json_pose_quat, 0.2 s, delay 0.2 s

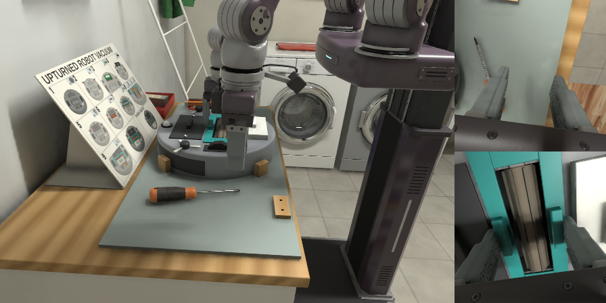R 423 104 97, 0 0 -100, -100 1 0, 75. L 381 432 172, 1 0 -100, 10 99 0, 52. Base. Camera 389 937 436, 2 -89 -46, -100 -4 3
{"right": {"position": [0.423, 0.104, 0.097], "rotation": [0.000, -0.703, 0.711, 0.002], "gripper": 0.075}, "left": {"position": [0.381, 0.432, 0.172], "rotation": [0.003, 0.050, 0.999, -0.001], "gripper": 0.052}, "base": [0.000, 0.000, 0.000]}

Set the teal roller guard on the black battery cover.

{"right": {"position": [0.424, 0.103, 0.109], "rotation": [-0.001, -0.703, 0.711, 0.002], "gripper": 0.065}, "left": {"rotation": [0.004, 0.050, 0.999, 0.000]}}
